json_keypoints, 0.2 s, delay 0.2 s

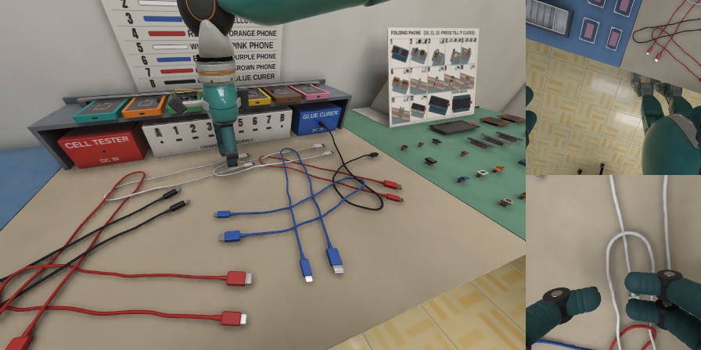R 481 -152 46, -1 0 -100, 96 -26 -1, 18, tips 0 -18 130, 12 17 131, -12 17 131. L 346 330 490, 0 0 -100, 0 -100 0, 126, tips 0 75 145, 12 -74 147, -12 -74 147. Base. Head -32 39. Camera 181 -46 253, 66 -41 -63, -53 -85 0
{"right": {"points": [481.9, -151.3, 165.6, 462.9, -146.9, 45.7, 499.1, -156.8, 45.5], "thumb": [0.0, -18.1, 129.7], "index": [11.5, 16.5, 130.6], "middle": [-11.5, 16.6, 130.5]}, "left": {"points": [345.8, 330.1, 610.5, 345.8, 257.3, 490.4, 345.9, 403.4, 490.6], "thumb": [0.0, 75.1, 145.4], "index": [11.5, -74.1, 146.5], "middle": [-11.5, -74.1, 146.5]}, "base": [0.0, 0.0, 0.000], "head": [-0.560, 0.682]}

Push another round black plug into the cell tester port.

{"right": {"points": [478.8, -148.8, 147.3, 461.7, -144.3, 27.3, 495.4, -152.5, 27.2], "thumb": [0.0, -16.1, 129.2], "index": [11.5, 15.6, 130.2], "middle": [-11.5, 15.8, 130.1]}, "left": {"points": [345.8, 330.5, 610.5, 345.8, 257.6, 490.4, 345.8, 403.7, 490.7]}, "base": [0.0, -0.2, 0.000]}
